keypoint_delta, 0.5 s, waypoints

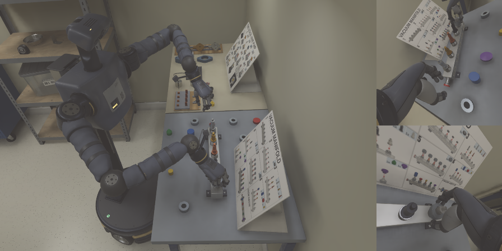R 53 975 668, 1 100 0, 87 0 -49, 46, tips 15 15 124, 24 76 125, 6 76 125, -10 40 66, -22 40 59. L 9 908 1077, 0 100 0, -64 0 77, 32, tips 15 -23 124, 24 -70 126, 7 -70 125, -10 -40 66, -22 -39 60. Base. Camera 1062, -5 69 72, 100 7 0

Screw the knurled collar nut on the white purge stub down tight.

R500500501520500487480500509t502527495i499483497m500486497r500500497l501500498 L500500500496500503502500496t500500500i500500500r500500500l501500499 B500500500
